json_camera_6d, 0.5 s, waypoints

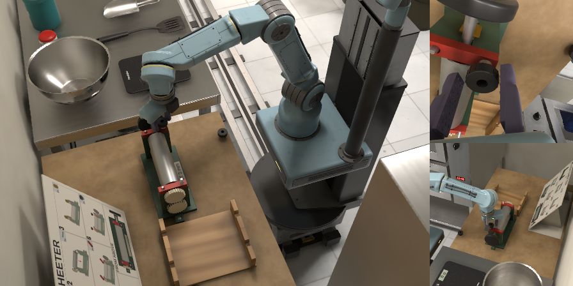R -138 -72 1380, 3 61 79, 62 -63 47, 41. Camera 1197, -2 -61 -79
{"arm": {"position": [-0.138, -0.072, 1.380], "rotation": [-0.781, -0.481, 0.398, 0.624, -0.627, 0.466], "gripper": 0.041}}

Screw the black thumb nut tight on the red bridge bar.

{"arm": {"position": [-0.144, -0.074, 1.381], "rotation": [-0.959, -0.210, 0.192, 0.284, -0.762, 0.582], "gripper": 0.041}}
